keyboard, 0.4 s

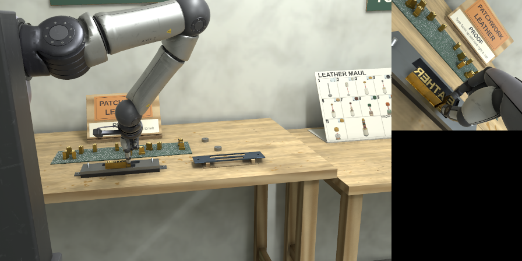R -211 392 1082, -4 99 11, -13 -11 99, 4, tips 13 28 104, 13 52 105, 5 38 53, -8 36 47. Base. Camera 435, -1 28 96, 100 3 0

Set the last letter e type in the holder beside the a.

> f3 k4 l1 x4
